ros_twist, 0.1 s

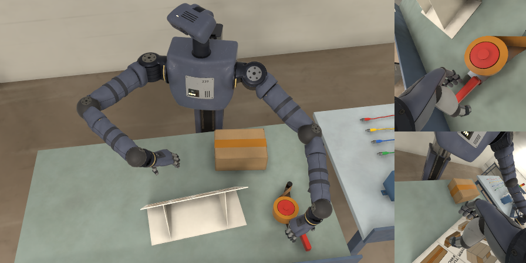R 445 -99 1019, -1 1 -100, -74 67 2, 65, tips 15 7 125, 21 87 125, 4 87 125, -12 87 122, -28 88 109. L 556 493 835, -4 36 -93, -19 91 36, 64, tips 15 -7 125, 22 -85 126, 4 -87 125, -13 -87 122, -28 -89 109. Base. Camera 1204 224 2273, -60 -14 -79, -17 98 -4

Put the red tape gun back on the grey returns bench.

right_twist: {linear: {x: 0.000, y: 0.000, z: 0.000}, angular: {x: 0.00, y: 0.00, z: 0.00}}
right_gripper: {position: 0.065}
right_thumb: {thumb_x: 0.000, thumb_y: 0.000, thumb_z: 0.000}
right_index: {index_x: 0.000, index_y: 0.000, index_z: 0.000}
right_middle: {middle_x: 0.000, middle_y: 0.000, middle_z: 0.000}
right_ring: {ring_x: 0.000, ring_y: 0.000, ring_z: 0.000}
right_little: {little_x: 0.000, little_y: 0.000, little_z: 0.000}
left_twist: {linear: {x: 0.002, y: -0.001, z: 0.203}, angular: {x: 0.00, y: 0.00, z: 0.00}}
left_gripper: {position: 0.064}
left_thumb: {thumb_x: 0.000, thumb_y: 0.000, thumb_z: 0.000}
left_index: {index_x: 0.000, index_y: 0.000, index_z: 0.000}
left_middle: {middle_x: 0.000, middle_y: 0.000, middle_z: 0.000}
left_ring: {ring_x: 0.000, ring_y: 0.000, ring_z: 0.000}
left_little: {little_x: 0.000, little_y: 0.000, little_z: 0.000}
cmd_vel: {linear: {x: 0.000, y: 0.000}, angular: {z: 0.00}}
